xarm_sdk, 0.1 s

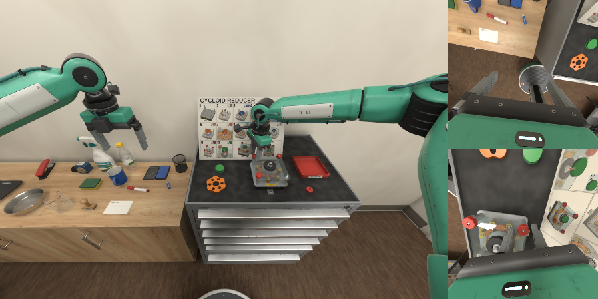R 625 -141 90, 0 1 -100, 95 32 1, 36. L 510 306 237, 0 0 -100, 0 -100 0, 110. Base. Camera 141 0 531, 76 -1 -65, -1 -100 0
right.set_servo_cartesian([625.3, -141.1, 90.5, 179.6, -0.5, 108.6])
right.set_gripper_position(278)
left.set_servo_cartesian([510.1, 305.7, 237.1, 179.9, 0.1, 0.0])
left.set_gripper_position(850)
base.move(0.0, 0.0, 0.0)

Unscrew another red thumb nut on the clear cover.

right.set_servo_cartesian([624.7, -141.1, 90.2, 180.0, -0.6, 84.6])
left.set_servo_cartesian([510.1, 305.7, 236.8, 180.0, 0.1, 0.0])
